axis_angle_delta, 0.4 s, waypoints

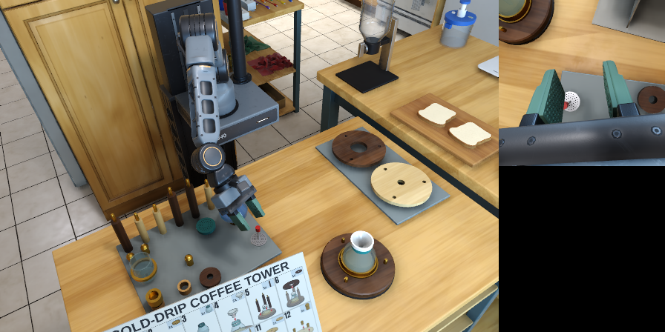R 631 -182 1051, 65 22 -72, 31 -95 0, 45. Base. Camera 1201 -455 1837, -65 32 -69, 50 86 -7

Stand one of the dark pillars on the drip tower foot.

position: -9.2 -12.2 0.8; rotation: 0.25 -0.97 0.00 4.3
base: 0.0 0.0 0.0
